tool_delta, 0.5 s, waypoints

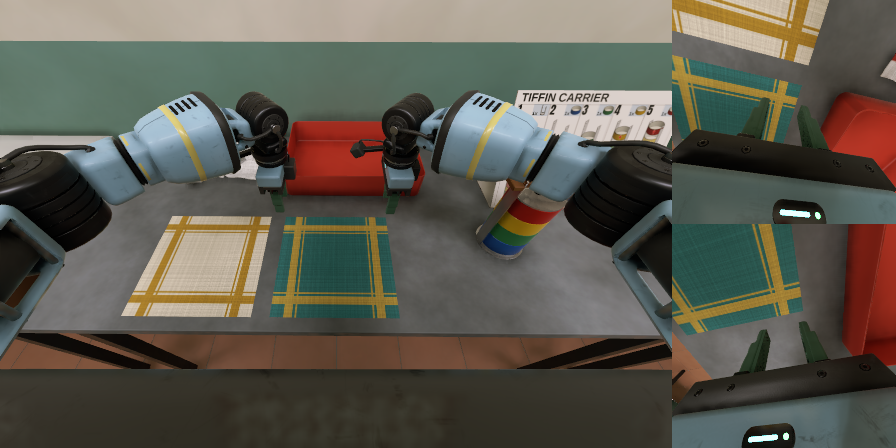R 127 454 425, 0 100 -1, 0 1 100, 42. L -131 453 428, -1 100 0, 1 0 100, 41. Base. Head 0 52. Camera 562, 0 79 62, 100 0 0

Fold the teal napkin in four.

R507507595499500500500 L491505594499500500500 B500500500
